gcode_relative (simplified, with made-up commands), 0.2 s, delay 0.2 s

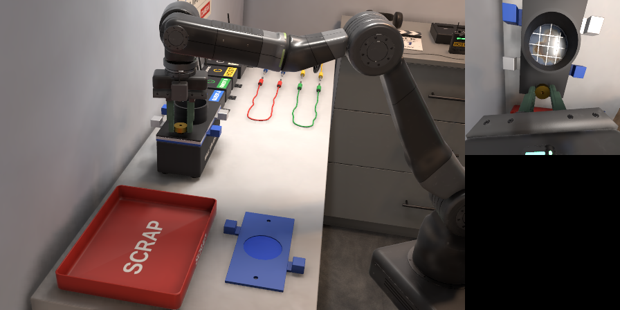R 336 567 969, 0 0 -100, -32 -95 0, 28. Base. Camera -682 848 1483, 81 -32 -48, -35 -94 5

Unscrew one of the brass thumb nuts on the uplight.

G91 G1 X0.0 Y0.0 Z0.0 A0.0 B0.1 C24.3 S0.0
